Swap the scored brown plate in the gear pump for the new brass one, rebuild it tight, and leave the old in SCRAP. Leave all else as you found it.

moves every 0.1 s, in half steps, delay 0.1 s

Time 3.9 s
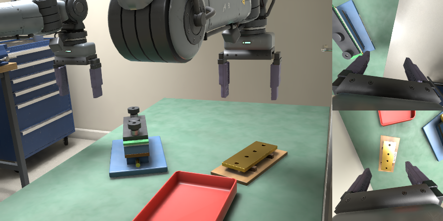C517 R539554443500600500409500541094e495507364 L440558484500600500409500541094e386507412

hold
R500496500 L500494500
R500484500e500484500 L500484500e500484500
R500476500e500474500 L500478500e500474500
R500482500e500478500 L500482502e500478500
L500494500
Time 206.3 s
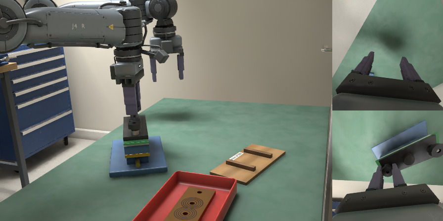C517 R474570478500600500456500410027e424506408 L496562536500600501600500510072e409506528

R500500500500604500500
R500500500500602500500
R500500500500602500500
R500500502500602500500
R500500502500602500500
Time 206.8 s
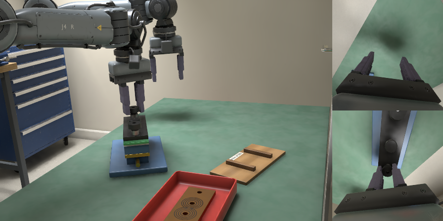C517 R473570478500600500403500478027e422506405 L496562536500600501600500510072e409506528

R500500502500602500500
R500500502500602500500
R500500502500602500500
R500500502500602500500
R500500502500602500500
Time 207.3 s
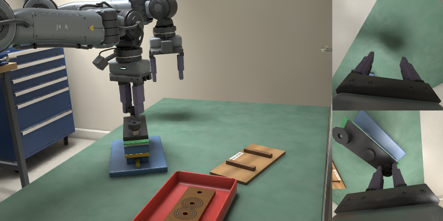C517 R473570478500600500427500569027e422506405 L496562536500600501600500510072e409506528

R500500502500602500500
R500500502500602500500
R500500500500602500500
R500500500500602500500
R500500500500602500500
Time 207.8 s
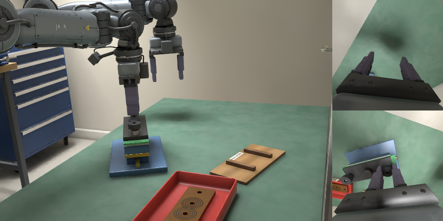C517 R473570478500600500517500599027e423506407 L496562536500600501600500510072e409506528

R500500500500602500500
R500500500500602500500
R500500500500602500500
R500500500500602500500
R500500500500602500500
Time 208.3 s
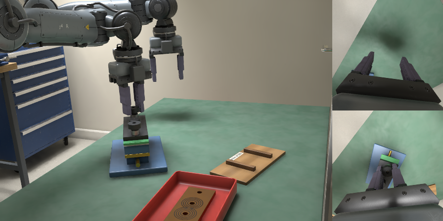C517 R473570478500600500595500531027e425506413 L496562536500600501600500510072e409506528

R500500500500602500500e503498516
R500500500500602500500e500498506
R500500500500600500500e500500500
R500500500500602500500e502500496
R500500500500602500500e502500500
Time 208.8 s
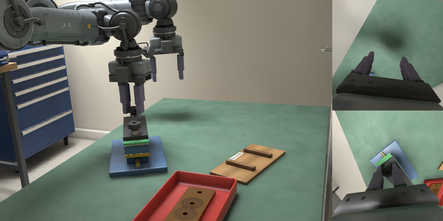C517 R474570478500600500579500439027e425506415 L496562536500600501600500510072e409506528

R500500500500578500500
R500500500500538500500e500500500
hold
hold
hold
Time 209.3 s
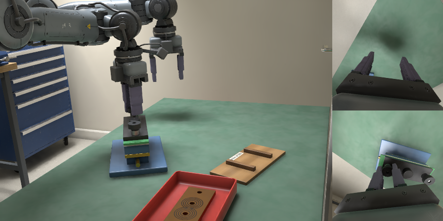C517 R474570478500600500552500415027e425506415 L496562536500600501600500510072e409506528

R500500500500500500511
hold
hold
hold
hold
hold
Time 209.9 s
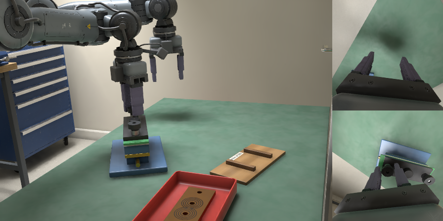C517 R474570478500600500552500415038e425506415 L496562536500600501600500510072e409506528

R500500500500476500500
R500500500500434500500
R500500500500406500500
R500500498500398500500
R498500500500398500500
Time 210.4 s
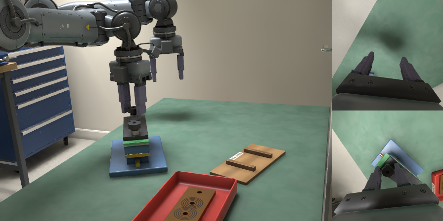C517 R474570479500600500592500462038e425506410 L496562536500600501600500510072e409506528

R498500500500400500500
R500500500500400500500
R500500500500398500500
R500500500500398500500
R500500500502398502500
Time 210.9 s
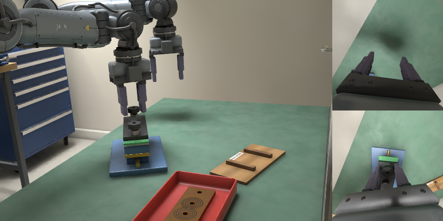C517 R473570478501600500583500555038e423506406 L496562536500600501600500510072e409506528

R500500500502398502500
R498500500500398500500
R500500500500398500500
R502500500500398500500
R500500502500398500500
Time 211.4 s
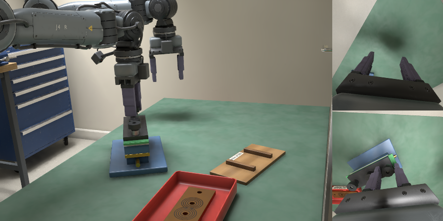C517 R473570478500600500500500600038e421506405 L496562536500600501600500510072e409506528

R500500500500398500500
R500500500500400500500
R500500500500398500500
R500500500500398500500
R500500500500400502500
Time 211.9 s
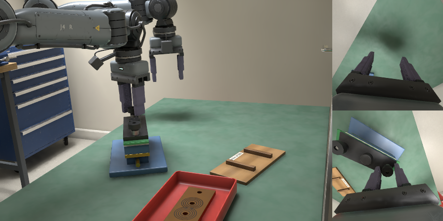C517 R473570478501600500417500556038e422506405 L496562536500600501600500510072e409506528

R500500500500398502500
R500500500500398500500
R500500500500398500500
R500500500500398500500e521500519
R500500500500398500500
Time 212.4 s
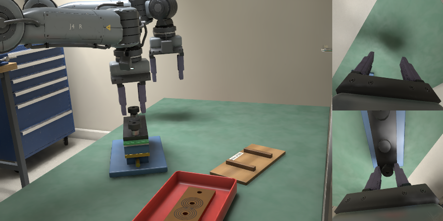C517 R473570478500600500412500453038e426506409 L496562536500600501600500510072e409506528

R502500500500398500500
R498500500500400500500
R500500500500398500500e507500508
R500500500498398500500e496500506
R498500500498398500500e496500502
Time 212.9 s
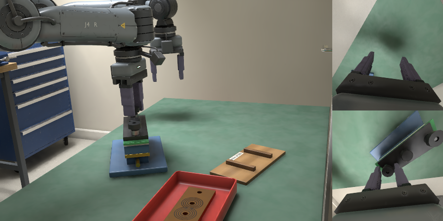C517 R473570478500600500480500402038e430506412 L496562536500600501600500510072e409506528

R500500500500398500500e500498500
R500500500500398500500e500498500
R500500500500422500500
R500500500500464500500e498498500
R502500500500490500500
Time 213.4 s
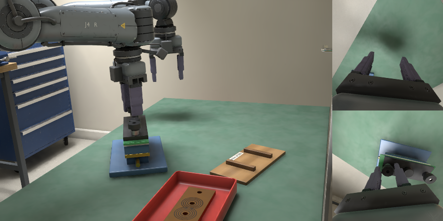C517 R473570478500600500553500415038e430506412 L496562536500600501600500510072e409506528

hold
hold
R500500500500502500462
hold
hold
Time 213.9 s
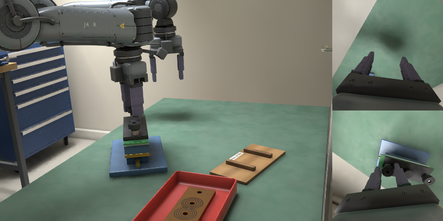C517 R473570478500600500552500415038e430506412 L496562536500600501600500510072e409506528

hold
hold
hold
R500500500500522500500
R500500500500564500500
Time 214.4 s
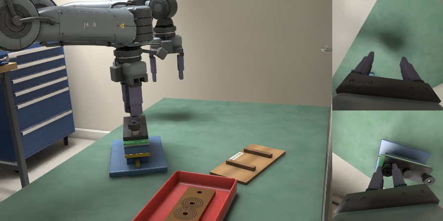C517 R473570478500600500540500408027e429506412 L496562536500600501600500510072e409506528

R500500500500594500500
R500500500500602500500
R500500500500602500500
R500500500500602500500
R500500500500604500500
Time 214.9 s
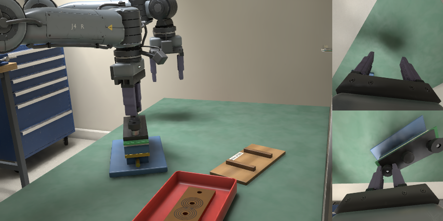C517 R473570478500600500456500410027e424506408 L496562536500600501600500510072e409506528

R500500500500602500500
R500500500500602500500
R500500500500602500500
R500500500500602500500
R500500500500602500500
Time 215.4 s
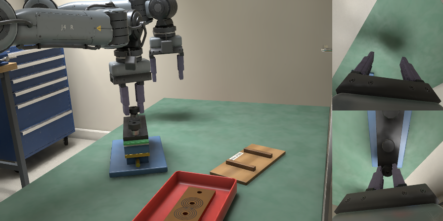C517 R473570478500600500401500487027e422506406 L496562536500600501600500510072e409506528

R500500500500602500500
R500500500500602500500
R500500500500600500500
R500500500500600500500
R500500500500602500500
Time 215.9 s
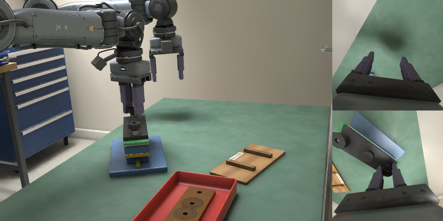C517 R473570478500600500434500575027e421506405 L496562536500600501600500510072e409506528

R500500500500604500500
R500500500500602500500
R500500500500602500500
R500500500500602500500
R500500500500602500500
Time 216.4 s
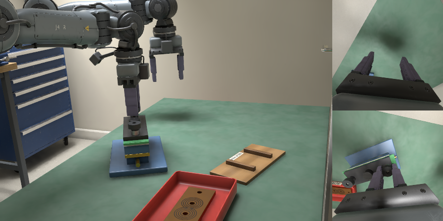C517 R474570478500600500526500597027e423506407 L496562536500600501600500510072e409506528

R500500500500602500500
R500500500500602500500
R500500502500602500500
R500500502500602500500
R500500502500602500500
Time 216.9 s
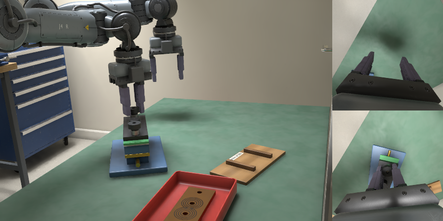C517 R473570478500600500595500532027e424506413 L496562536500600501600500510072e409506528

R500500502500602500500e503498514
R500500502500602500500e502500504
R500500502500602500500e502500502
R500500500500590500500e502500500
R500500500500570500500e500500500
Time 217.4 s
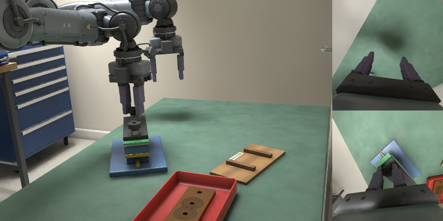C517 R473570478500600500579500438027e425506415 L496562536500600501600500510072e409506528

R500500502500560500500
R500500502500556500500e500500504
R500500502500542500500
R500500500500522500500
hold
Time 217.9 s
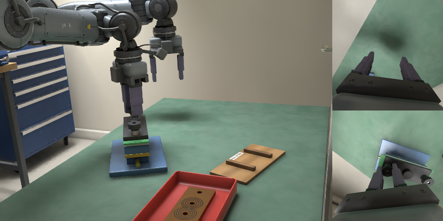C517 R473570478500600500554500416027e425506416 L496562536500600501600500510072e409506528

hold
R500500500500504500533
hold
hold
hold
hold
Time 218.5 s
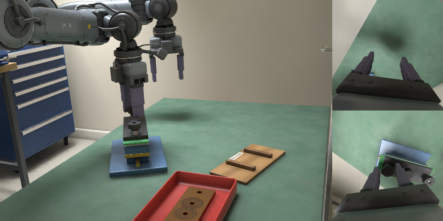C517 R473570478500600500553500415058e425506416 L496562536500600501600500510072e409506529

hold
R500496502500496500500
R500474502502478500500
R506454498500456500500
R537456488500442500500
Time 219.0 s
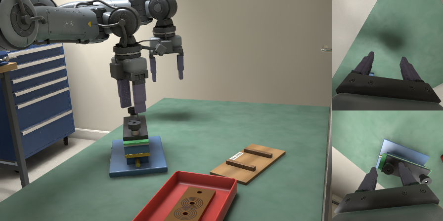C517 R475564478501600500571499429060e432506410 L496562536500600501600500510072e409506529

R569468480500436500500
R588482477500438502500
R600492474500442500500
R604496472500446500500
R602498472500446500500
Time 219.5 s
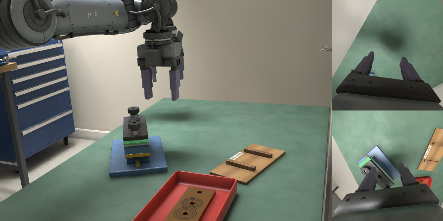C517 R498560472500600500596500473060e437505413 L496562536500600501600500510072e409506529

R604498474500446500500
R598498476500448498500
R579498479500458498500
R557498483500470500500
R531498492500484500500
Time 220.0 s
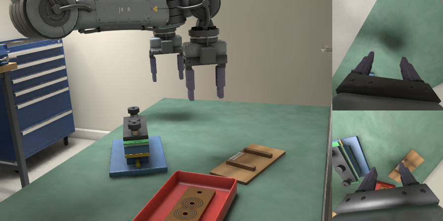C517 R522560466499600500599501517060e446503422 L496562536500600501600500510072e409506529

hold
hold
hold
hold
hold
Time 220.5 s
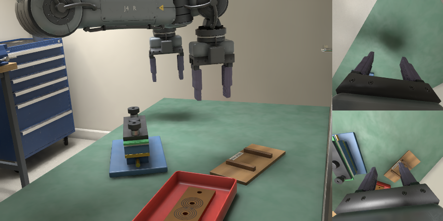C517 R522560466500600500598500518060e446503422 L496562536500600501600500510072e409506528

hold
hold
hold
hold
hold
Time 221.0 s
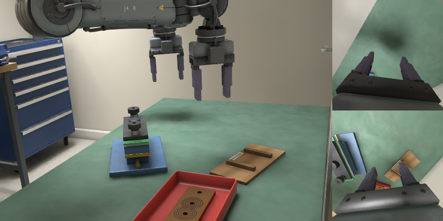C517 R522560466500600500598500518060e446503422 L496562536500600501600500510072e409506528

done
